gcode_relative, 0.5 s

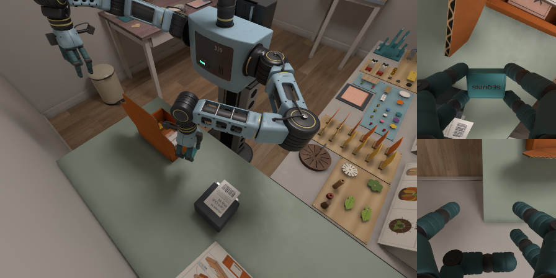R 523 -280 331, 14 0 -99, -1 100 0, 58, tips 19 -37 131, 19 37 131, -19 37 131, -19 20 93. L 426 172 143, 2 0 -100, -93 -37 -2, 38, tips 19 27 130, 19 -28 131, -19 -28 131, -19 28 131. Base. Camera 666 482 752, -43 -40 -81, -68 73 0

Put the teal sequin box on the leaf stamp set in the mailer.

T2 G91 G1 X-60.7 Y-76.8 Z-3.4 A-0.2 B0.1 C-9.8 S23.8
